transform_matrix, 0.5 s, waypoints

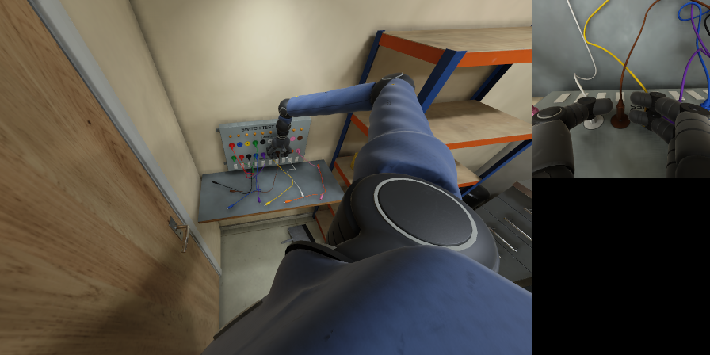R 703 -750 157, 17 -9 -98, 62 78 3, 23, tips 0 -24 159, 15 22 160, -15 22 160. Base. Head -44 46. Camera 113 -67 910, 49 -48 -73, -70 -72 0
matrix: -0.766 0.620 0.171 0.703 0.615 0.784 -0.092 -0.750 -0.191 0.035 -0.981 0.157; gripper: 0.023; thumb: 0.000 -0.024 0.159; index: 0.015 0.022 0.160; middle: -0.015 0.022 0.160
base: 0.000 0.000 0.000
head: -0.772 0.809

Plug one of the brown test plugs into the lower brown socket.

matrix: -0.825 0.560 0.078 0.700 0.560 0.828 -0.022 -0.749 -0.077 0.026 -0.997 0.152; gripper: 0.006; thumb: 0.000 -0.015 0.159; index: 0.015 0.014 0.160; middle: -0.015 0.014 0.160
base: 0.000 0.000 -0.001
